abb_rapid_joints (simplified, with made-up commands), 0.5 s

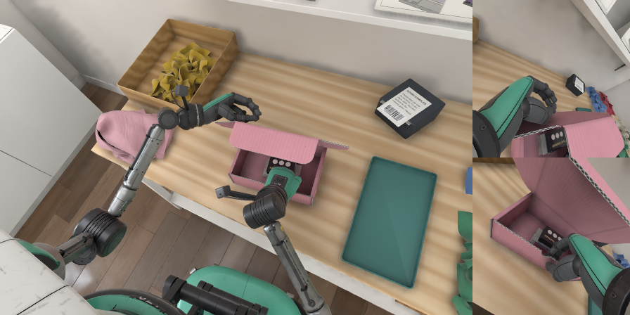R joints 17 24 -34 125 2 -87 41, 447 -98 52, 2 1 -100, 100 0 2, 0, tips 16 42 121, 23 54 123, 7 54 123, -10 43 56, -22 42 51. L joints 32 13 -17 92 62 -56 43, 585 1 163, -7 -94 -34, -99 2 16, 0, tips 16 -46 120, 23 -59 124, 6 -58 123, -10 -40 59, -21 -39 54. Torso joints 232. Base. Camera 213 -214 776, 36 32 -88, 34 -92 -19
T_ROB_R: MoveAbsJ [17.2,24.4,-33.7,124.8,2.1,-87.3,41.2], v10, fine, tool0;
T_ROB_R: g_MoveTo 0.0;
T_ROB_R: Set_thumb [15.9,42.4,121.3];
T_ROB_R: Set_index [23.4,53.9,123.1];
T_ROB_R: Set_middle [7.1,53.8,122.8];
T_ROB_R: Set_ring [-10.0,43.3,55.6];
T_ROB_R: Set_little [-21.8,41.9,50.8];
T_ROB_L: MoveAbsJ [32.0,12.8,-16.6,92.0,61.7,-56.3,43.1], v10, fine, tool0;
T_ROB_L: g_MoveTo 0.0;
T_ROB_L: Set_thumb [16.4,-45.6,119.7];
T_ROB_L: Set_index [22.8,-59.1,123.6];
T_ROB_L: Set_middle [5.8,-58.0,122.7];
T_ROB_L: Set_ring [-9.5,-40.1,59.2];
T_ROB_L: Set_little [-21.1,-39.4,53.5];
Set_torso [231.7];
Set_base [0.0,0.0,0.0];

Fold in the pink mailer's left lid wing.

T_ROB_R: MoveAbsJ [16.5,24.5,-34.1,123.4,2.1,-86.3,41.3], v20, fine, tool0;
T_ROB_R: Set_thumb [19.5,72.9,104.1];
T_ROB_R: Set_index [20.7,40.6,117.4];
T_ROB_R: Set_middle [4.4,38.4,114.8];
T_ROB_R: Set_ring [-10.0,42.8,55.6];
T_ROB_R: Set_little [-21.2,41.0,51.4];
T_ROB_L: MoveAbsJ [33.4,11.8,-17.1,90.2,61.1,-55.9,43.1], v20, fine, tool0;
T_ROB_L: Set_thumb [19.2,-66.0,109.9];
T_ROB_L: Set_index [21.1,-45.1,119.0];
T_ROB_L: Set_middle [5.4,-45.3,117.4];
T_ROB_L: Set_ring [-10.4,-42.2,56.8];
T_ROB_L: Set_little [-21.4,-41.4,52.1];
Set_base [-0.1,0.1,0.0];
